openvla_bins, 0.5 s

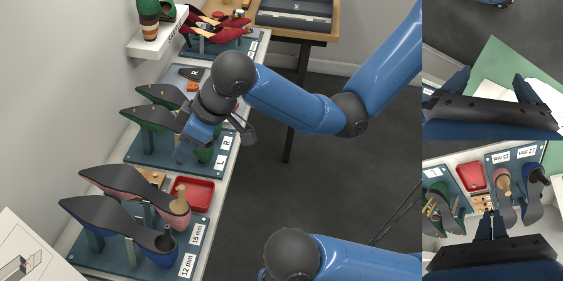R -59 25 830, -43 61 67, -23 64 -73, 10. L 105 324 706, -1 75 66, 15 66 -74, 94. Camera 761, 1 -75 -66

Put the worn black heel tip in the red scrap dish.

136 137 205 128 128 128 1 128 128 128 128 128 128 255
